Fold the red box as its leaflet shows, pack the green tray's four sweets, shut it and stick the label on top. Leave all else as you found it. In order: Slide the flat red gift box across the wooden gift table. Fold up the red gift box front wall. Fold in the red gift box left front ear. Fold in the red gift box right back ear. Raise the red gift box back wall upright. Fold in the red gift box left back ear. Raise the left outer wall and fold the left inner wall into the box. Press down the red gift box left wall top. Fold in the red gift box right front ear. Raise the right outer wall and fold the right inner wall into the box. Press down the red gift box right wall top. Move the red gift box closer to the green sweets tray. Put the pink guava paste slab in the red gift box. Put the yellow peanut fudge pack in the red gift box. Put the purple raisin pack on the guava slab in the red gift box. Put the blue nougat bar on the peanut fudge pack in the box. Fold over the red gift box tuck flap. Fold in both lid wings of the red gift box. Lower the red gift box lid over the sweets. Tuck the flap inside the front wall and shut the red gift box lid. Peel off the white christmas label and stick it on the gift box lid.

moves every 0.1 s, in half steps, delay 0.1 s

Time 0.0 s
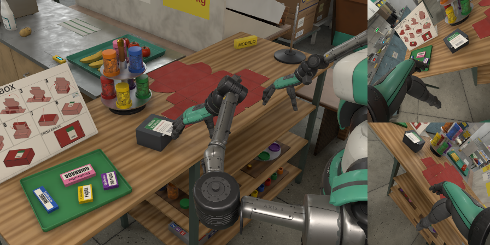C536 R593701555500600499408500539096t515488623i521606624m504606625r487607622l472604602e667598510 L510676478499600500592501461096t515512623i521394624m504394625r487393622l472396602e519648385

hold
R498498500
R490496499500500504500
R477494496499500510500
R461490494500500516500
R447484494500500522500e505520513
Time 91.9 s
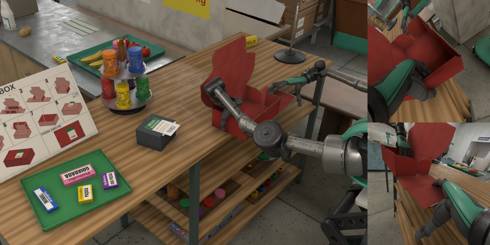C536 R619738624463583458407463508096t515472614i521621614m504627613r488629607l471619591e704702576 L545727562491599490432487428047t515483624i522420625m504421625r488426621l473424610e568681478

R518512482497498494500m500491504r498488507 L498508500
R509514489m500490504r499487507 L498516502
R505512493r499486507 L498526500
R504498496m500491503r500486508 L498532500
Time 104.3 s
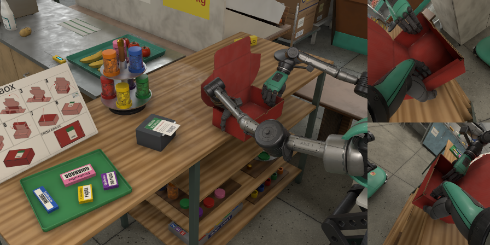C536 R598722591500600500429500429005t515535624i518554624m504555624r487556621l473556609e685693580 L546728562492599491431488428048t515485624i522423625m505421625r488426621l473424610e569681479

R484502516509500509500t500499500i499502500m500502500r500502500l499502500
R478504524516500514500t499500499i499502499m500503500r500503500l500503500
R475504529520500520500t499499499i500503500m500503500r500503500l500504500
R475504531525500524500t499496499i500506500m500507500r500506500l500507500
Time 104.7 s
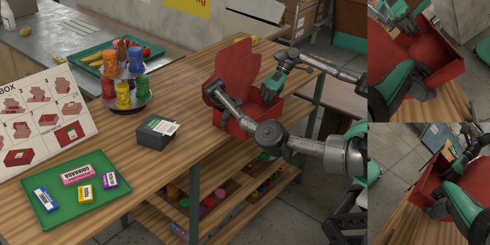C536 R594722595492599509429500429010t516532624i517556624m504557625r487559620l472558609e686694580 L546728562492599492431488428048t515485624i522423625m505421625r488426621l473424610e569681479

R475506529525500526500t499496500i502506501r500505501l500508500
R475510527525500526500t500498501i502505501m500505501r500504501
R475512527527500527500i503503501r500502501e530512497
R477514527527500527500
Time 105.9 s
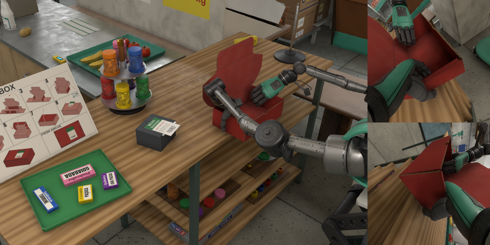C536 R584727605458580542429499429021t515529624i521565625m504565625r487565622l472567609e696701577 L546728562492599492431489428047t515484624i521422625m505421625r488426621l473424610e569681479

R499524506495500490500 L487498489503502494500
R498512504488500483500 L487486491505502493500t500503500i500499500m499499501r500496500l500497500
R500498500483500476500 L491478495508502495500t500497500i500502500m499502501r500502500l500501500
R504486496479500472500 L497482494506502495500t500495500i500505500m500504500r500505500l500503500
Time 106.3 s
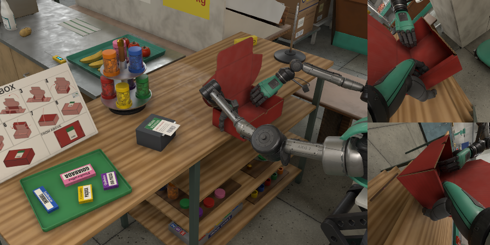C536 R584728605466587536429501430021t515529624i520565625m504565625r487565622l472567609e693700578 L544726560497600496430495429048t515484624i521421625m504421625r488425621l473423610e567682476

R503478492475500472500t500503500i501498500m500497500r500497500l500497500 L499486494m500505500r500505500l500503500
R503478494473500473500t500505500i500495500m500495500r500495500l500495500 L499490494502500498500t500495500i500505500m500505500r500504500l500504500
R504484496471500473500t500505500m500495500r500495500l500495500 L502492496502500498500t500496500i500505500m500505500r500504500l500504500
R504488498471502475500t500505500i500495500m500494500r500495500l500495500 L502498498502500498500t500496500i500505500m500505500r500504500l500504500
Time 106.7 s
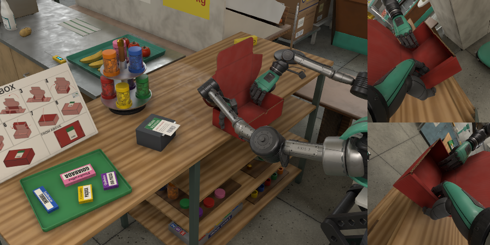C536 R586725603486597518430503429014t515532625i521562625m504561626r487562622l472563609e682693579 L544723559499600499430498429035t515477624i521427625m504427625r488431621l472428610e565683474

R506492497474502479500t500505500i500495500m500494500r500495500l500495500 L500500500t500496500i500505500m500505500r500504500l500505500
R504494498480500486500t500505500i500495500m500494500r500495500l501495500 L500500500t500496500i500505500m500505500r500504500l500505500
R504496500489500491500t500500499i500495500m500500499r500495500l501495500 Lt500496500i500505500m500505500r500504500l500506500
R502498500495500494500t500506498i500498499m500498499r500494500l500495500 Lt500495500i500506500m500505500r500504500l500506500
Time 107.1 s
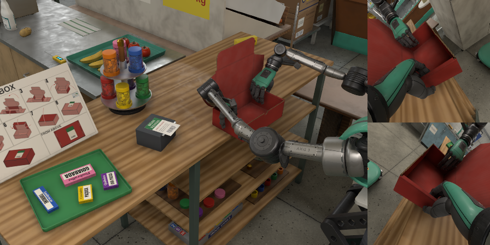C536 R587723602499600501429500429008t515534625i521557626m504556626r487556622l472557609e672687578 L544723559500600499430499429024t515473624i521433626m504433625r488436621l472434610e565683473

Rt501514496i500496498m500497498r500499499 Lt500495500i500506500m500505500r500504500l500506500
Rt502521493i500494497m500495498r501498499 Lt500495500i500506500m500505500r500504500l500506499
Ri499493497r501497499 Lt500495500i500506500m500505500r500504500l500506499
Rt501519493i499491497m501494498r500498499l501499500 L500498500t500500499i500506500m500505500r500504500l500506500
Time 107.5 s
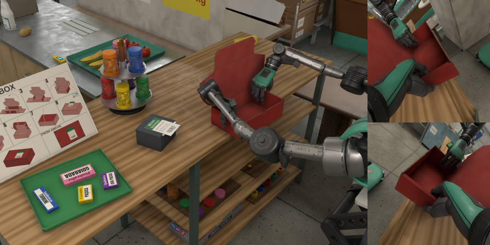C536 R587723602501600500429501429005t516536625i521556625m504555625r487554622l472553609e670686578 L544723559500600499430499429013t515468625i521441626m504440625r488441621l472442609e565683473

R500496500r500498499 L500494500i500506500m500505500r500504500l501500500
R500488500r500497499l501498499 L500488498i500506500m500505500r500505500l501499500
R500482498m500494497r501497499 L502482496t500499500m500506500r499500500
R499482486 L500482484500498500500t501496499i500503498m500501499r500501499l500501500e486500477
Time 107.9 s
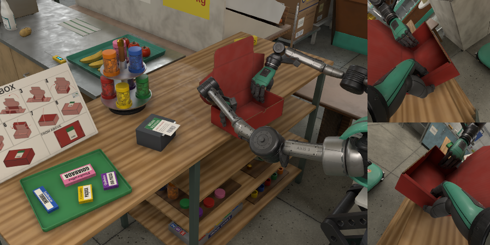C536 R587721602501600500430501429005t516536625i521556625m504555626r487554622l472553609e670686578 L544721559500600499429499429008t515469624i521447626m504445626r488445622l473443609e565682473

R497486474500500500500 L499488470t501489497i499505497m500501498r500502499l500501500
R495490454500498500500 L498492446500496500500t502483494i499508496m500502497
R491492439500496500500 L499492432t502483495m501504498l500501500
R492494443 L497494436500496500500i500509496r501503499
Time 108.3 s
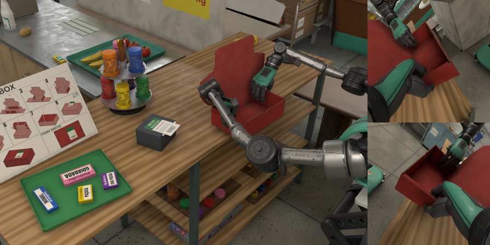C536 R586719595501600500431501428005t516536625i521556625m504555625r488554622l472553609e672687578 L544718551499600499431499428005t515467623i521448625m504445625r487444622l473443609e561685465

R493496456498498500500 L499496452
R498498478 L501498474m500504498l500502499
hold
hold
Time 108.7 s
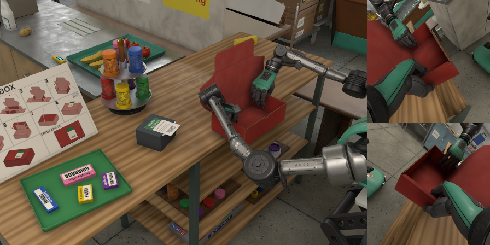C536 R585718587501600500432500427005t515536625i521556625m504555625r488554622l472553609e673690577 L543717542499600500432499427005t515467624i522448625m504446625r488445622l473444609e558689454

R500500500
L500500500500498498500
hold
R502498498
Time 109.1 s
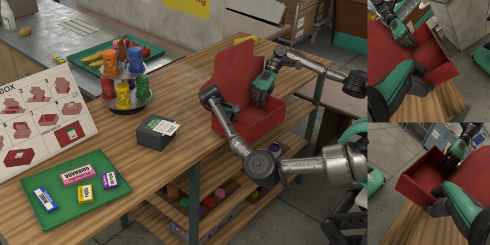C536 R585718587501600499432500427005t515536625i521556625m504555625r488554622l472553609e673690577 L543718542500600499432499427005t515467624i522448625m504446625r488445622l473444609e558689454

R504498496 L500498500
R504498496500502502500
R502498498
Ri500492497l500499500 Li498508497l501501500
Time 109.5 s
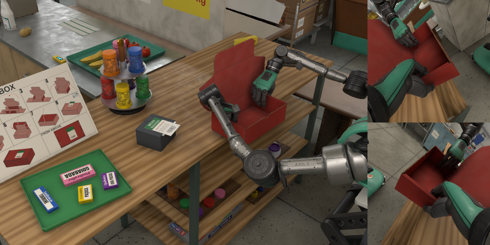C536 R585718586500600499432500427005t515536625i521556625m504555625r488554622l472553609e674691578 L543717542500600499432500427005t515467624i522448625m504446625r488445622l473444609e558689454

hold
hold
B503504497
B509513491
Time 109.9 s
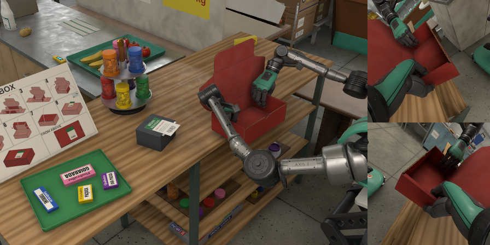C536 R585718586500600499431500427005t516536625i521556625m504555625r488554622l472553609e674691578 L543717542500600499432499427005t515467624i520448625m504446625r488445622l473444609e558689454

B516523484
B523532478
B529540472
B533545468
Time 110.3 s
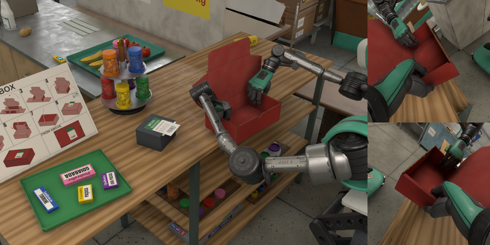C536 R579717588500600499428500431005t516536625i521556625m504555625r488554622l472553609e668691575 L535717546500600499428499430005t515467624i520448625m504446625r488445622l473444609e547689457

B535547466
Rt500518494l502498499 B535547466
B533545468
B529540471
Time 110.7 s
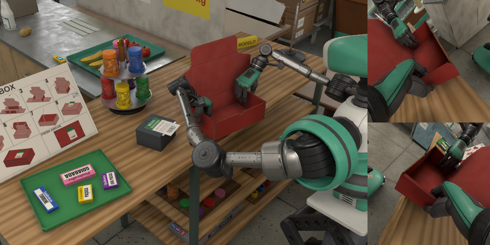C536 R566718592500600499421500439005t515536625i521556625m504555625r488554622l473553609e654691570 L518718555500600499421500438005t515467624i520448625m504446625r488445622l473444609e522689465

Rl501499500 B524534476
Li500508497m500503499r500504498l500501500 B518526482
B512516489
hold
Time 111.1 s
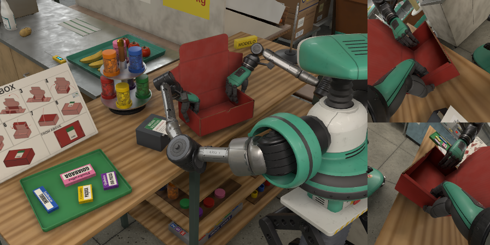C536 R558718596501600499417500444005t515536625i521556625m504555625r488554622l473553609e643691568 L507718562500600499418500443005t515467624i521448625m504446625r487445622l473444609e504689472

hold
hold
hold
hold
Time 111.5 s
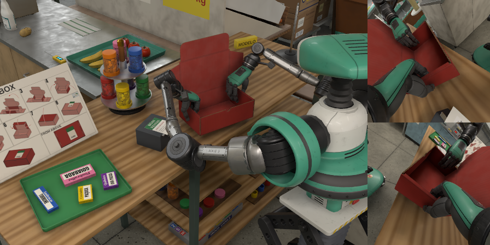C536 R559718596500600499417500444005t515536625i521556625m504555625r488554622l473553609e642691568 L508717563500600499417499444005t515467624i521448625m504446625r487445621l473444609e502689473

hold
hold
hold
R502498500 L504498498
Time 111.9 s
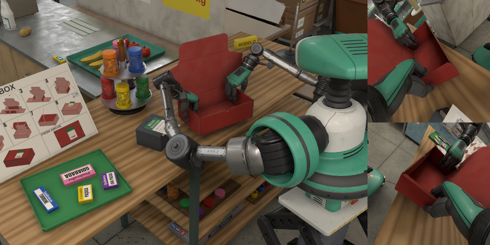C536 R558718596500600499417500444005t515536625i521556625m504555625r488554622l473553609e642691568 L507718562500600499417500444005t515467624i521448625m504446625r487445621l473444609e502689473

R499502506 L507502493
R493506513502498500500t501518493l500499499 L511506491
R493508513 L511510491
R497512510 L509512493
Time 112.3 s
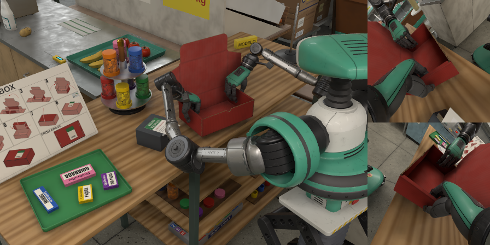C536 R557719598500600500418500443005t515535625i521555625m504555625r488554622l472554609e641690568 L509718561500600499418499443005t515467624i521447625m504446625r487446621l473444609e502690472

R499514506i499494498 L506514495
R500514502t501515495i499496498m500496498r500497499l500499500 L502516498502500500500t501489497i499507498m500502499r500501499
R500512500t500505499i500499500m500499500r500499500l500499500 L500512498t500496499i500502499m500501500r500501500
R500506500t500499500i500501500m500501500r500501500l500500499 L500504500t500501500i500500499m500499500r500499500l500499500
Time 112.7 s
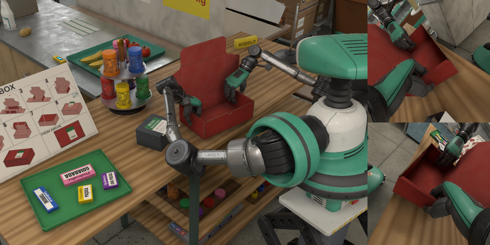C536 R557722599500600500418500443005t515535625i521555625m504555625r487555622l472555610e640690568 L510722561500600500418500443005t516466624i521446626m504446625r487446621l473445609e502692470

Ri501501500m500501500l500501500 Lt500501500i500499500m500499500r500499500l500498500
Rt500499500i500502500m500502500r500502500l500502500 Lt500502500i500499500m500498500r500498500l500497500
R500496500t500498500i500503500m500503500r500503500l500502500 L500496498t500502500i500498500m500497500r500497500l500497500
R500494500t501495500i500506500m500506500r500507499l500506500 L500494498t500506500i500493500m500493500r500492500l500493500
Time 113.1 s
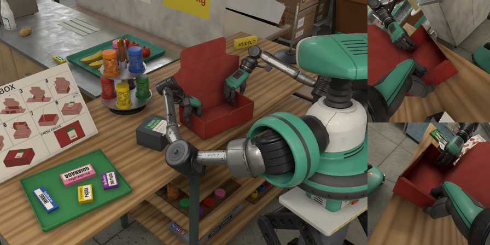C536 R557722599500600500417500443010t515532625i521557625m504557626r487557622l472557610e640691567 L510722561500600500418500443010t515469624i521444626m504444626r487444621l473442609e502692470

R502484498t501491499i500511500m500511499r501508499l500513500 L500486500t500510500i500485499m500487500r500491500l500491500
R502472496t500488499i500515500m500513499r500512500l500513500 L500474500t500513500i500483499m500487499r500487500l500487500
R504448496m500511500r500510500l500510500 L502448500t500508500i500488500m500489500r500489500l500490500
R505430493t500495500r500508500l500508500 L502430500t500502500i500495500r500491500l499491500
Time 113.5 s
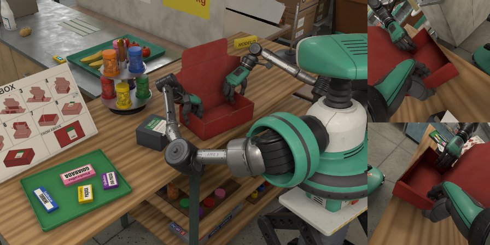C536 R557718599500600500417500444033t515522624i521570625m504570625r488568622l472570610e640690568 L509718561500600500418500443036t515480624i521429625m504430625r487432621l473430609e502691470

R505430491t500499500 L500430500
R505446491r500502500 L500446498
R504470496 L500470500
R500490500
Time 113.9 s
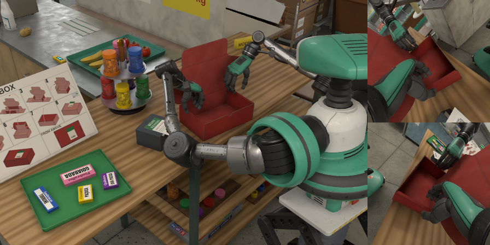C536 R558705597500600500417500444040t515519624i521574625m504574625r488574622l472576610e640685569 L509704560500600501418500443039t515480624i521426625m504426625r487425621l473424609e501686473

hold
hold
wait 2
L502498498
L504496496
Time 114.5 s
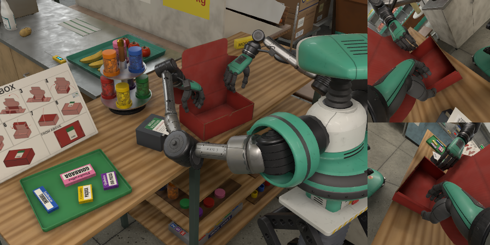C536 R558704597500600500417500444040t515520624i521574625m504574625r488574622l472576610e640685570 L509704561500600500418500443039t515480624i521426625m504426625r487425621l473423609e501685473

hold
hold
hold
R510496501498504500500t500501500r500497500l500497500 L489496491498492500500t500506500i500494500m500494500r500495500l500494500
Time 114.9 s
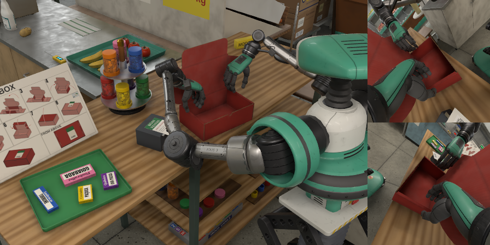C536 R558704597500600500417500444040t515520624i521574625m504574625r488574622l472576610e640685570 L510704560500600500418500443039t515480624i521426625m504426625r487425621l473423609e500686473

R520492502498510500500t500506500i500498500m500498500 L476492482498482500500t500511500i500489500m500489500r500489500l500490500
R530488503498518498500t500502500l500500499 L465488476500472500500t500516500i500485500m500485500r500485500l501489500
R536484502496524498500t500503500l500500499 L459484470500466500500t500514500i500487500m500487500r500487500l500491499
R545482503496530498500t501509498i499495499m500497499 L452484465500462500500l500495499
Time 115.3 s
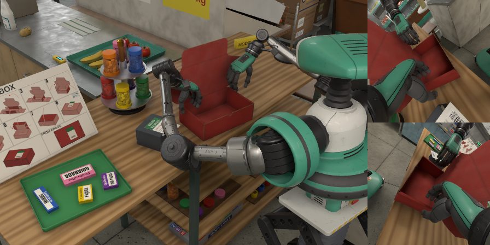C536 R562703598501600499413500450035t515523624i521573625m504572625r488571622l473574609e644686570 L505702557500600500425500434060t515491624i521415625m504415626r487414621l473413609e498686468

R549480505494532497500t500501500i499500500m500499500l500499500 L450488465500464500500l499495498
R549480507494534497500t500497500i500500501 L450494465500468500500l500497499e482494448
R547480507494534497500t499495501 L448498465498470500500
R545480507492536499500 L444500462498470500500
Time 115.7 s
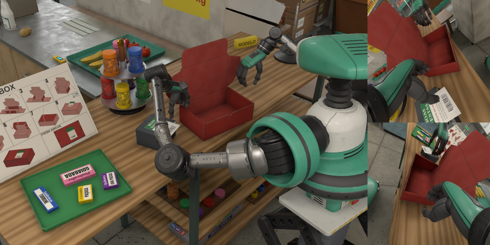C536 R572699599502600495404500472031t515525624i521571625m504571625r488571622l473574609e655688570 L495700549500600500445500416077t515500624i521408625m504407626r487407621l473408608e494686457

R541480508492536499500e550496497 L439504458500470500500
R535480506492536499500e544492497 L429506453500468500500
R527480507492534499500 L420506446500466498500
R519482506492532501500 L415506443500466498500
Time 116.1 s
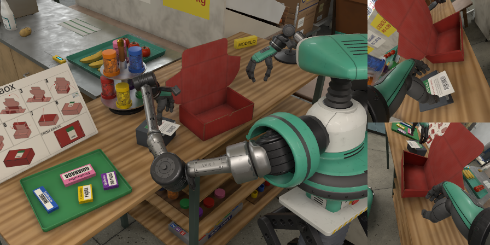C536 R581695600500599489400500499033t515523624i521571626m504571625r488571622l473573609e666687569 L481701540501600499466500406077t515500624i521408625m504407626r487407621l473406607e492685445

R513484507492532501500 L413510443500466498500
R509486505492532501500 L411510441498468500500
R507484505490534503500 L409510441498468500500
R507484505490534503500 L411512443500468498500
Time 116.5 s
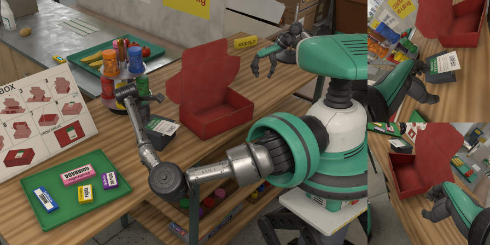C536 R584691601496598483403500524033t515523624i521571626m504571625r488571622l473573609e671686568 L462703528502600500491500400077t515500624i521408625m504407626r487407621l473406607e491683434

R509484505490534503500 L411510443500468498500
R509486505490534505500 L411510441500470500500
R506486503490534505500 L411510441500470500500e500484480
R506486503492534505500 L411512441500470500500e499484486
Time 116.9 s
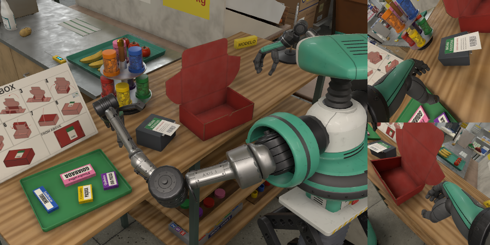C536 R585688602487597478412500548033t515523624i521571626m504571625r488571622l473573609e675686567 L443705515504600501515500401077t515500624i521408625m504407626r487407621l473406607e491681428

R506486501492530505500 L411512443500470500500
R504490502492526505500 L414512445500472500500
R504490504494522505500 L416510449500474500500
R502496502498512502500 L429510453500476500500
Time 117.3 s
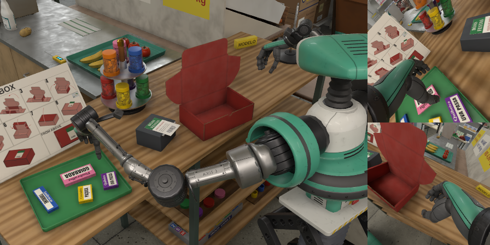C536 R586685603478595476426500567033t515523624i521571626m504571625r488571622l473573609e678686566 L423708502505600502537500407077t515500624i521408625m504407626r487407621l473406607e491678427

R502498500500504502500 L442508462500480500500
L457506472500486502500
L474502485500492502500
L487500493
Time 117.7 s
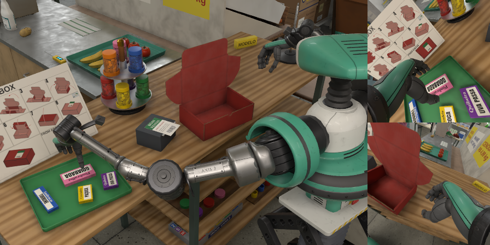C536 R586684603475594476430499571033t515523624i521571626m504571625r488571622l473573609e679686565 L410710493505600503550500414077t515500624i521408625m504407626r487407621l473406607e490677431

hold
hold
hold
L502534502
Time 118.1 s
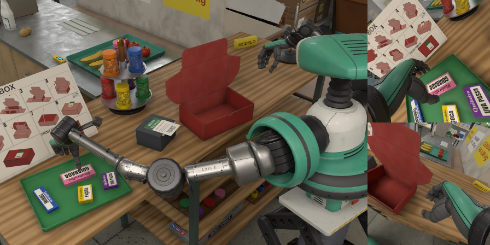C536 R586684603475594476430499571033t515523624i521571626m504571625r488571622l473573609e679686565 L409710493505600503551500414077t515500624i521408625m504407626r487407621l473406607e490677432

L504568504
L504576504
L502562502
L500546500
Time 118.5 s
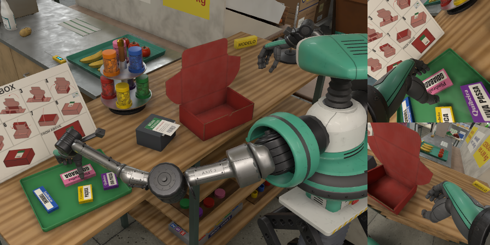C536 R586684603475594476430500571033t515523624i521571626m504571625r488571622l473573609e679686565 L409723493505600503551500414077t515500624i521408625m504407626r487407621l473406607e491681431

L500528500
L500512500
hold
L502502500
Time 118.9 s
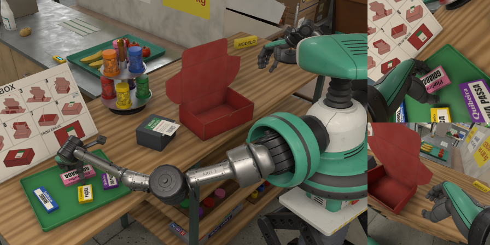C536 R586684603475594476430499571033t515523624i521571626m504571625r488571622l473573609e679686565 L409728493504600503551500414077t515500624i521408625m504408625r487407621l473406607e491683432

Lt500496500i500504500m500503500r500504500l500502501
L500502500t500491500i500509500m500508500r500509500l500508502
Lt500498500i500501500m500501500r500506500l500506502
Lt500494500i500503500m500503500r500505500l500505501
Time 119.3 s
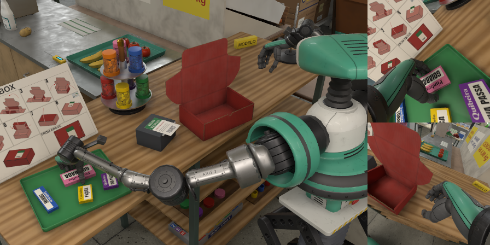C536 R586684603475594476430499571033t515523624i521571626m504571625r488571622l473573609e679686565 L409728494504600503551501414067t515494624i521414625m504411625r487413621l473411609e492683432

Lt500489500i500505500m500504500r500504500l500504500
hold
Lt500491500i500506500m500506500
Lt500492499i500506500m500506500l500504500
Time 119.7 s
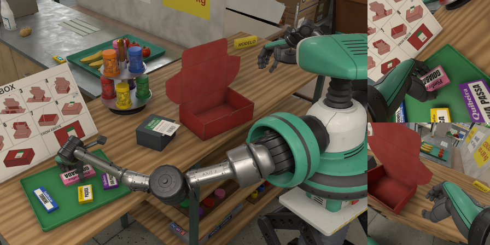C536 R586684603475594476430499571033t515523624i521571626m504571625r488571622l473573609e679686565 L409728494504600503551501414057t516487624i521417625m504413625r487417621l473416609e492683432

Li500507500r500502500
Lt500492499i500507500l500504500
Lt500491499i500507499m500503500
Lt500492499
Lt500493499
Lt500494500i499505500m500502500
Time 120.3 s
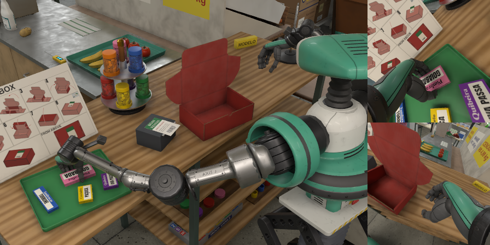C536 R586684603475594476430499571033t515523624i521571626m504571625r488571622l473573609e679686565 L409728494504600503551501414054t515486624i521418625m504417625r487418621l473421609e492683432

Lt501495500m500501500
Lt501495500i500504500
Lt501496500
L500490500t500496500
L500472500t500495500
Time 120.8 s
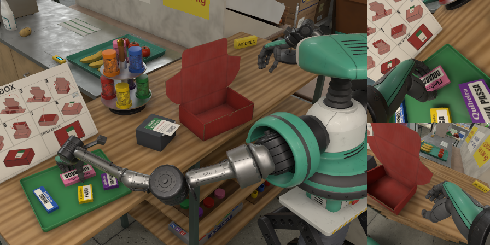C536 R586684603475594476430499571033t515523624i521571626m504571625r488571622l473573609e679686565 L409728493504600503551500414054t516487624i521418625m504417625r487418621l473421609e492683432

L500444500t500494499m500502500
L500428498l500501500
L502448500
Lt500495500
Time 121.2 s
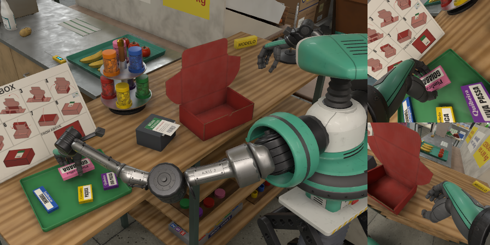C536 R586684603476594476430500571033t515523624i521571626m504571625r488571622l473573609e679686565 L409718493505600503551500414054t516487624i521418625m504418625r487418621l473421609e491680431

L500498500t500496500i500503500
hold
Lt500497500i500502500
L509498505500502500500
